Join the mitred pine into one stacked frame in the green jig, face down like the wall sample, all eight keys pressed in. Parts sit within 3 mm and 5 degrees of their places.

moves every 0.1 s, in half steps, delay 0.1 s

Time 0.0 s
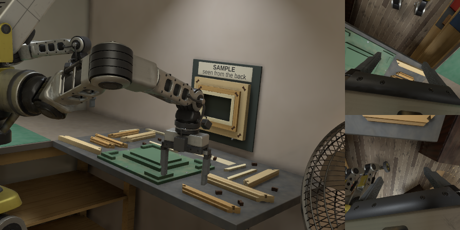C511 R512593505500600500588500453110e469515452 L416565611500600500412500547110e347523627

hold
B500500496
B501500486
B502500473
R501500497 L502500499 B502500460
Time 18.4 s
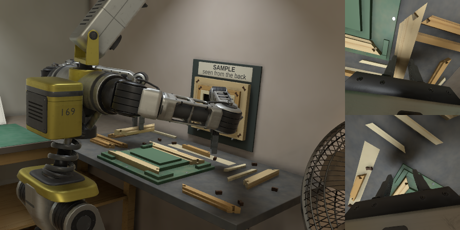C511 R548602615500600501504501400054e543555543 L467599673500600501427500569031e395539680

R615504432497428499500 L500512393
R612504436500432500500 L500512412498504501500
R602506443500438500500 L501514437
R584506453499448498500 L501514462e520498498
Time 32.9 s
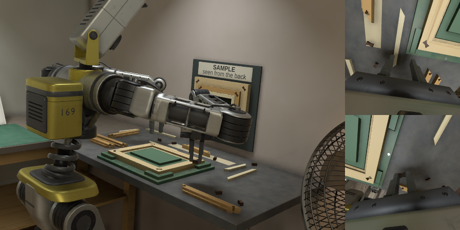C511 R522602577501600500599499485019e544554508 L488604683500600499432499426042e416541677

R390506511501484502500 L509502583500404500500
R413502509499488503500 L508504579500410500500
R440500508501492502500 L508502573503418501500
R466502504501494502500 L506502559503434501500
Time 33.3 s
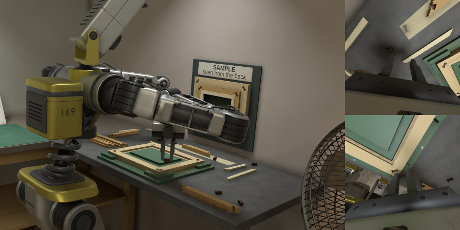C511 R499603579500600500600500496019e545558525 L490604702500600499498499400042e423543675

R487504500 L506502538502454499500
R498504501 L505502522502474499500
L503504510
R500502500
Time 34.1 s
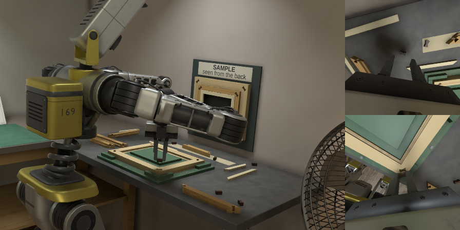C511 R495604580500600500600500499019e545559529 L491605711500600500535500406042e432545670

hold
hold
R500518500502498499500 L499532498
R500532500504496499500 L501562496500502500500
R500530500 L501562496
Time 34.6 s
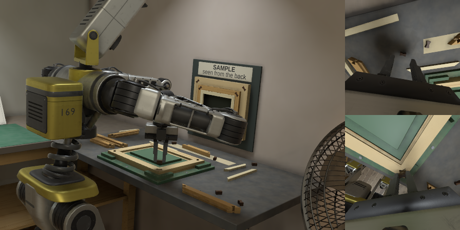C511 R495606580500600501600500500019e545560528 L491610711500600500535500406042e432546670

R500522500 L499542498
R500516500 L498526501
R500514500 L500516500
hold
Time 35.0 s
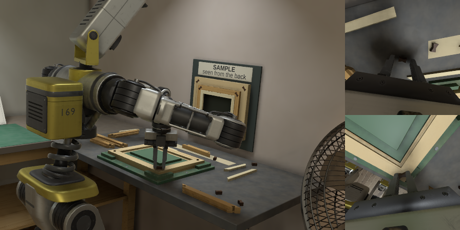C511 R495611580500600502600500501019e544563527 L491618710500600500534500406042e433551669

R500504500
hold
L500500500499500498460
L500500500499500498460
L500500500500500500463
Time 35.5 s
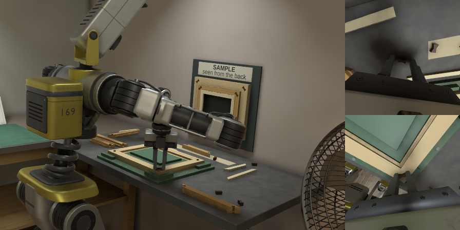C511 R495612580500600502600500501019e544563527 L491618710500600500534500406037e433552669

L500500500
hold
hold
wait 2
R500500500500500500510
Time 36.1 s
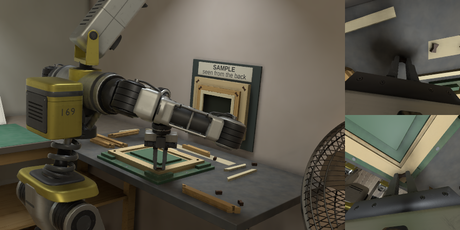C511 R495612580500600502600500501019e544563527 L491618710500600500534500406018e433552669

R500500500500500500507
hold
hold
R500496500
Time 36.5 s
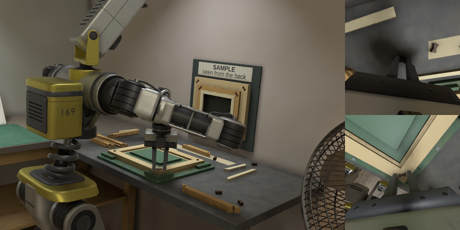C511 R495612580500600502600500501026e544563527 L491618710500600500534500406018e433552669

R500488500498500501500
R500486500496500499483
R500492500
hold
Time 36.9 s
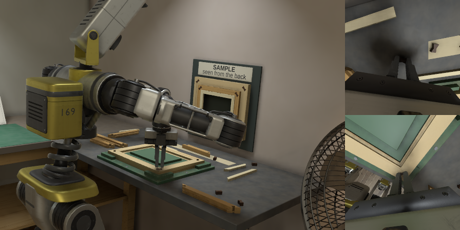C511 R495609580500600500600500501007e544562528 L491618710500600500534500406018e433552669

hold
R500506500 L500488500
R500516500 L500468500
R500522500 L495450491
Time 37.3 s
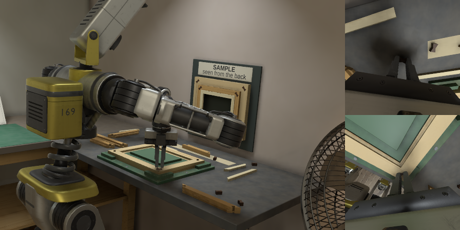C511 R495610580500600500600500501007e544563528 L491617710500600500534500406018e433551669

R500520500 L485442471500504500500
R500518500e497506499 L476448449500506500500e429456533
R500520500e501504496 L466462431498508501500
R500518500 L461472416498510501500
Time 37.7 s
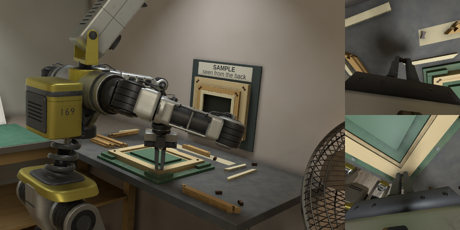C511 R495612580500600500600500501007e544563528 L487605703501600501531500405018e423543675

R500500500 L454482399498512501500
R500480500 L447490385499514503500
R500466500 L441494378499516503500
R503466497502500499535 L440494374498516501500
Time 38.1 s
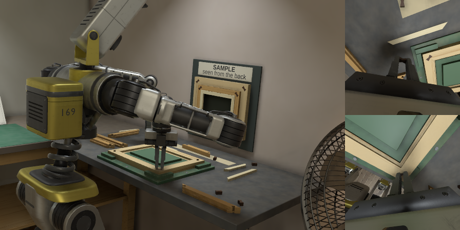C511 R495609580500600500600500501007e544562528 L476602680500600501522501402018e406539679

R518478490500498500500 L440500376498514501500
R538488482500496500500 L442504376498514501500
R561490468500492500500 L442508376498516501500e485494498
R582488455500490500500 L443508378498516501500
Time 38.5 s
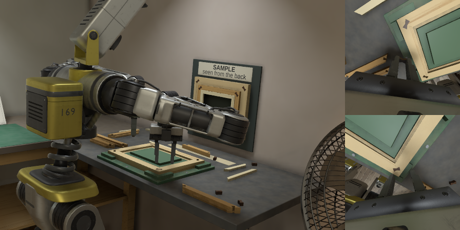C511 R500605577500600500600500503042e545559523 L462602654501600501511501401018e396538680

R596490447500488500500e481462378 L448506387499514503500
R604492444500488500500 L454504401499512503500
R608500443500488500500 L466504427498508501500
R606504444499488498500 L479504452498506501500
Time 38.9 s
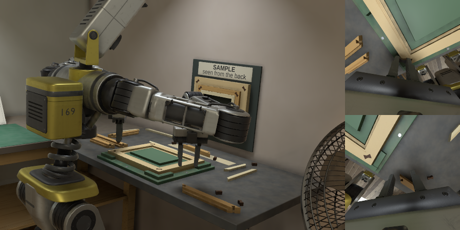C511 R521603565499600500599501511042e541551498 L451603631500600501501501400018e398537680

R597504449499488498500 L491504478
R584506455500488500500 L498504492
R561506468500492500500 L500504500
R540506479499494498500
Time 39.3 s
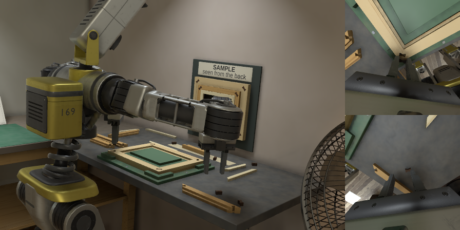C511 R541604554499600500598501520042e533547483 L449603627500600500499500400018e401537680

R520506490
hold
R498504501
hold
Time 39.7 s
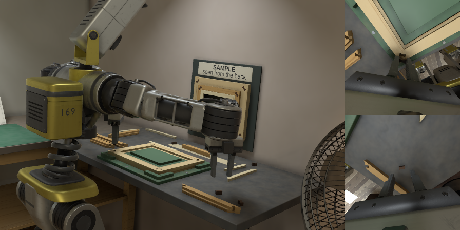C511 R545605552500600500598500521042e531546481 L449604627500600500499500400018e401538680

hold
R501500502
hold
hold
R500532500500506500500 L499516498500498500500
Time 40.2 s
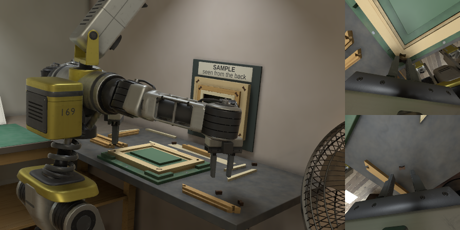C511 R544605552500600500598500522042e532546481 L449604627500600500499500400018e401538680

R497560499500510500500 L499532498499496498500
R497560499 L500530500499496498500
R500542500 L501520502
R500526500 L500516500
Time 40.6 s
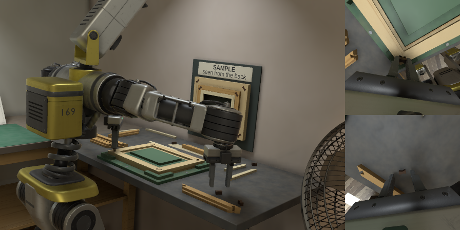C511 R544615552500600500599500517042e532548482 L449608627501600500501500400018e401541680

R500514500 L500514500
R500506500 L500508500
R500502500 L500504500
hold
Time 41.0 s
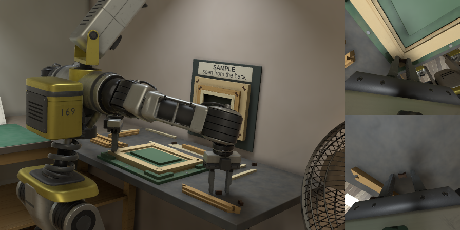C511 R544619552500600500599500517042e532549482 L449611627501600500501500400018e401542680

R500500500500500500460
R500500500500500500460
R500500500500500500478
hold
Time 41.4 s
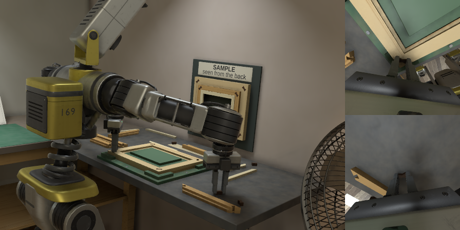C511 R544619552500600500599500517019e532549482 L449611627501600500501500400018e401542680

hold
hold
L500500500500500500510
L500500500500500500507
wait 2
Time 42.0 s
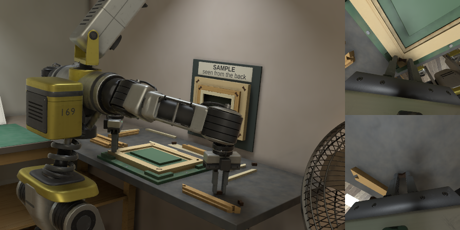C511 R544619552500600500599500517019e532549482 L449611627501600500501500400025e401542680

L500496500
L500488500501500502500
L500486500501500502483
hold
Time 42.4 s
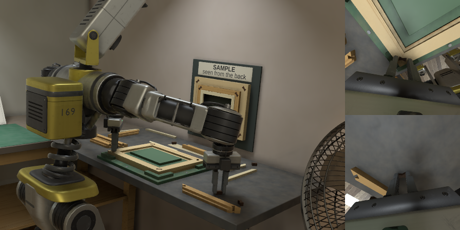C511 R544619552500600500599500517019e532549482 L449610627500600500501500400011e402542680

L500498500
hold
R500488500 L500504500
R500466500 L500514500
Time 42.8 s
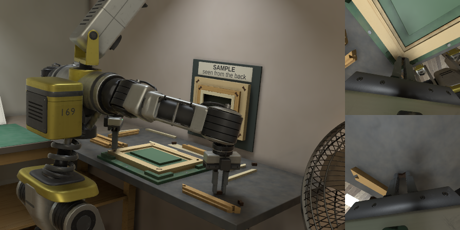C511 R544618552500600500599500517019e532549482 L449609627500600500501500400007e402541680

R497450509500494500500 L500522500
R493442525500484500500 L500520500
R488446550500470500500 L500518500
R484458576498454501500e540512567 L500520500
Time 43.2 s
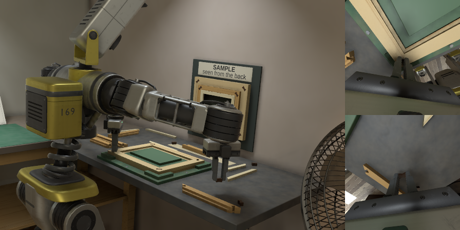C511 R543607555500600500597500526019e533548483 L449612627500600500501500400007e402543680

R479472595498442501500 L500510500
R477482606500434500500 L500488500
R473492609500432500500 L498470507500492500500
R473496609502432499500 L494462521500476500500
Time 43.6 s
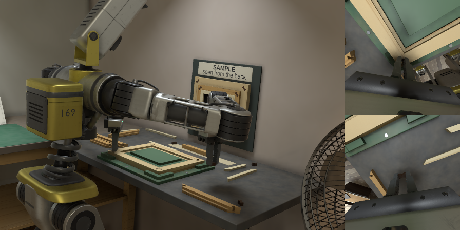C511 R539602577500600500576500565019e542551502 L449610627500600500502500400007e402543680

R473502609502432499500 L490470541500454500536
R473506609500432500500 L485482559500434500500e429490499
R474508605500434500500 L480490576500418500500e417492495
R477506593502440499500 L476494583500406500500e419496488
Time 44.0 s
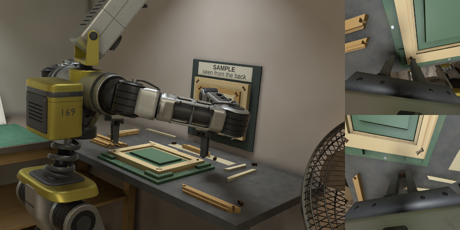C511 R534602600500600499533501594019e546554527 L446604637500600500540500409043e391540680

R484504574502454499500 L477496587500402500500
R489502552502468499500 L477496587500402500500
R493500530502482499500 L477496587502402499500
R497504509 L477500587503402501500
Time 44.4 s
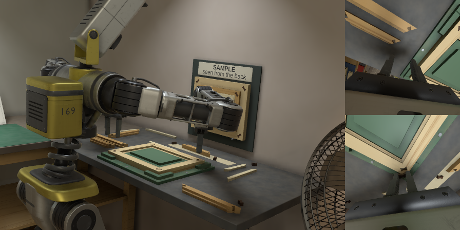C511 R531603615500600500502500600019e543554544 L442603656500600499592499460043e374540677

R501504502500498500500 L478504589501402502500
R500504500 L477504587500402500500
L478504582500406500500
L480504576502414499500
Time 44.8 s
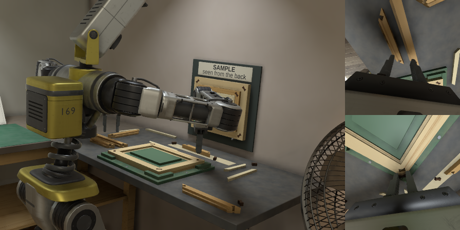C511 R531604616500600500501500600019e543554545 L437604676500600499594500533043e366541674

L483504560502432499500
Re501500502 L490502541500454500500e497494499
L495502523500474500500
L499502511
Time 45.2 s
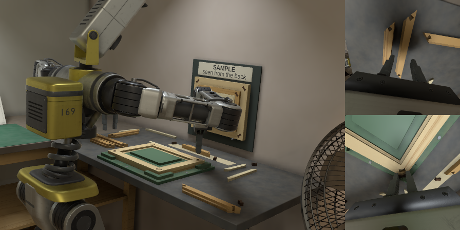C511 R530604616500600500501500600019e543554545 L434605687500600500570500571043e364541673

L499504503
L500504500501500502500
hold
hold
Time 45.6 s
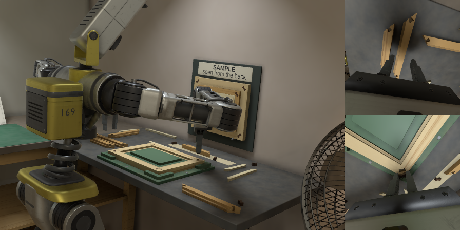C511 R530604616500600500501500600019e543554545 L434605688500600500569500573043e364541674

hold
R502518499500504500500 L501526497
R501534497498508501500 L501550497
R499532498 L501552497
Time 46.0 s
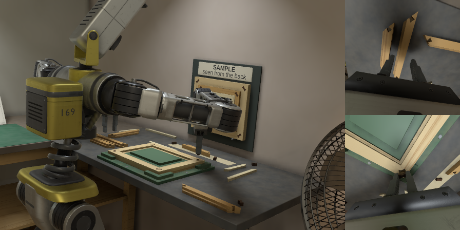C511 R531606615500600499503501600019e543555545 L434609688500600500569500573043e364542674

R501520502 L500540500
R500516500 L500526500
R500514500 L500514500
L500506500
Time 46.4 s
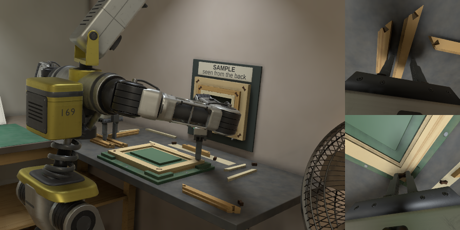C511 R531611615500600499504501600019e543558545 L434617688500600500569500573043e366544674

R500502500
hold
L500500500500500500460
L500500500500500500460
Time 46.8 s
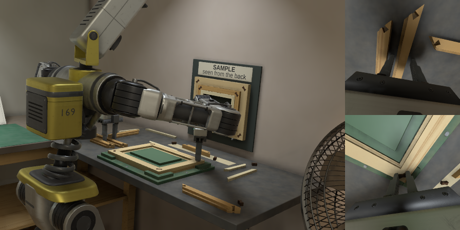C511 R531611615500600499504501600019e543558545 L434617688500600500569500573038e366544674

L500500500500500500477
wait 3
R500500500500500500510
R500500500500500500507
hold
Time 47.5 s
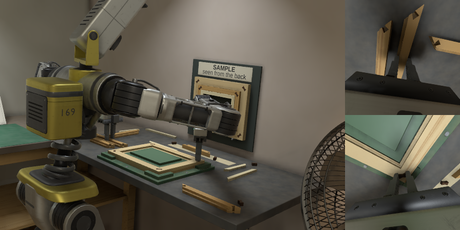C511 R531611615500600499504501600028e543558545 L434617688500600500569500573019e366544674

hold
R500496500
R500488500502500499500
R500486500502500499483
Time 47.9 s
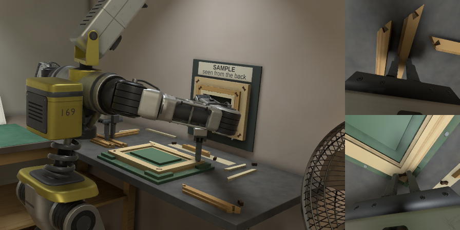C511 R531611615500600499504501600026e543558545 L434617688500600500569500573019e366544674

R500492500
hold
hold
R500506500 L500488500
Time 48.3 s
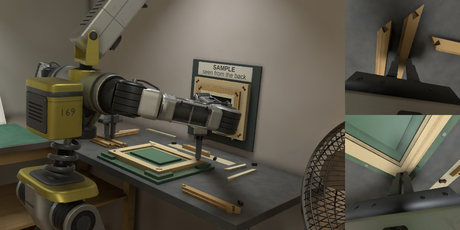C511 R531609615500600500504500600007e543557545 L434617688500600500569500573019e366544674

R500514500 L500466500
R500520500 L504450492500510500500
R500520500 L512442479500524500500
R500520500 L523446461500546500500
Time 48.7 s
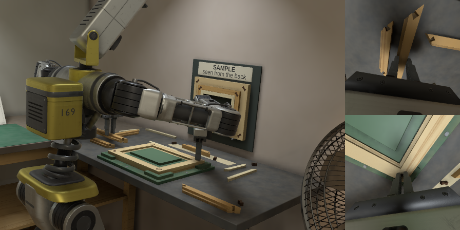C511 R531612615500600500504500600007e543558545 L435609686500600500573500569019e365543674

R500522500 L534458441500568500500
R500510500 L542474428498584501500e531486513
R502488499 L546486420498594501500e547486517
R502470499 L549492415500600500500e556490518
